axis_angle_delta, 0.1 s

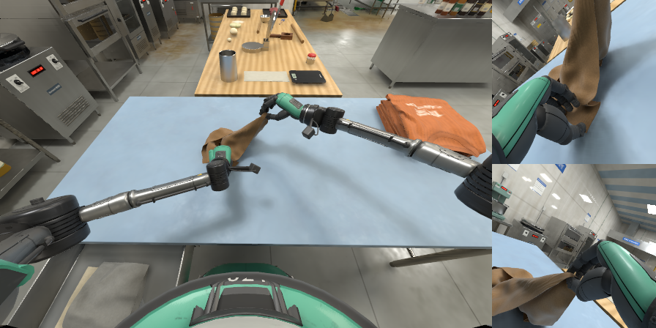R 615 -67 970, 36 64 -68, 48 50 72, 0, tips 16 44 122, 21 56 125, 4 55 124, -12 52 122, -28 54 110. L 508 73 822, 31 2 -95, -95 -10 -31, 29, tips 15 -25 125, 21 -68 125, 4 -69 125, -12 -69 122, -27 -71 110. Base. Head 0 48. Camera 113 0 1333, 61 0 -80, 0 -100 0

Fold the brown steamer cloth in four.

right position: -0.9 -2.2 -1.1; rotation: 0.00 0.00 -1.00 2.5; thumb: 0.1 0.9 -0.4; index: -0.1 -0.8 -0.3; middle: 0.0 -0.1 -0.1; ring: 0.0 0.0 0.0; little: 0.0 0.0 0.0
left position: -0.8 0.1 -0.2; rotation: 0.00 0.32 -0.95 1.6; gripper: 3.6; thumb: -0.1 0.7 0.0; index: 0.0 -0.1 0.0; middle: 0.0 -0.1 0.0; ring: 0.0 -0.1 0.0; little: 0.0 0.0 0.0
base: 0.0 0.0 0.0
